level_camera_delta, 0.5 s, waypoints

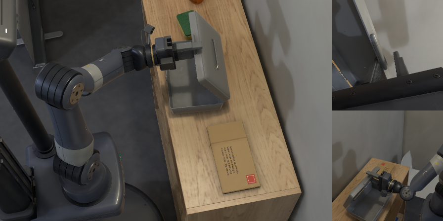R 35 1340 916, 99 -8 9, -8 -100 -1, 28. Camera 1554, -4 88 47, 100 4 0

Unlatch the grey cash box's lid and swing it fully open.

R518500502500500500482
